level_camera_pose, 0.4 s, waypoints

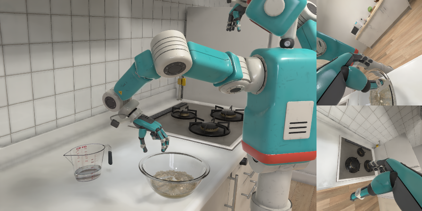R 261 19 1117, 0 100 0, -24 0 97, 63, tips 10 -8 81, 14 69 82, 3 70 83, -8 70 80, -19 69 68. L 0 317 752, 20 98 -8, -94 21 26, 39, tips 10 -6 82, 16 -55 83, 4 -55 83, -6 -27 43, -14 -26 39. Camera 504, 1 26 97, 100 -3 0
R565505529500600500476500597063t500500500i500500500m500500500r500500500l500500500 L500579438520598492406521526039t500500500i500500500m500500500r500500500l500500500

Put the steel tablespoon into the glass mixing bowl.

L499578437520598492406521526040t500501500
